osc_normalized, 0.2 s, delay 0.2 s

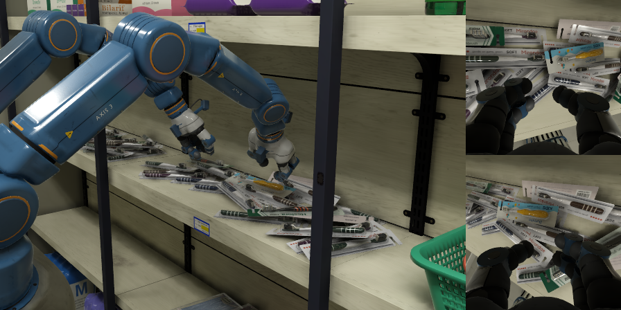R 681 -65 120, 47 43 -77, 34 -89 -29, 26, tips 0 -24 114, 15 24 116, -15 24 116. L 668 193 111, 47 -26 -84, -5 -96 28, 25, tips 0 24 114, 15 -24 116, -15 -24 116. Camera -142 -961 449, 60 76 -24, 79 -62 0

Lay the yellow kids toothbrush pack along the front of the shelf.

[0.147, 0.062, -0.031, 0.000, 0.000, 0.000, 0.60, 0.000, -0.010, 0.002, 0.000, 0.009, 0.004, 0.000, 0.009, 0.004, 0.134, -0.117, -0.010, -0.009, 0.029, 0.015, 0.61, 0.000, 0.018, 0.008, 0.000, -0.014, 0.004, 0.000, -0.014, 0.004]
